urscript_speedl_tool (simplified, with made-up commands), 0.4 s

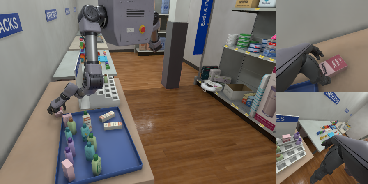R -139 274 1614, 0 100 0, -62 0 78, 96, tips 15 -12 123, 26 105 124, 5 106 125, -16 106 122, -40 102 103. L -564 693 1064, -13 97 23, 88 0 48, 71, tips 15 -4 125, 24 -89 125, 5 -89 126, -11 -40 66, -27 -38 59. Base. Camera 742, 1 44 90, 100 -3 0

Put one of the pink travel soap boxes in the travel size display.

right: speedl(in_tool([0.000, 0.000, 0.000, 0.00, 0.00, 0.00]), a=5)
right: rq_move(0)
right: set_thumb([0.000, 0.000, 0.000])
right: set_index([0.000, 0.000, 0.000])
right: set_middle([0.000, 0.000, 0.000])
right: set_ring([0.000, 0.000, 0.000])
right: set_little([0.000, 0.000, 0.000])
left: speedl(in_tool([-0.011, 0.003, 0.052, 0.02, 0.00, 0.00]), a=5)
left: rq_move(92)
left: set_thumb([0.000, -0.008, 0.000])
left: set_index([-0.001, 0.014, 0.000])
left: set_middle([0.000, 0.014, 0.000])
left: set_ring([0.000, 0.000, 0.000])
left: set_little([0.000, 0.000, 0.000])
set_base([0.000, 0.000, 0.000])
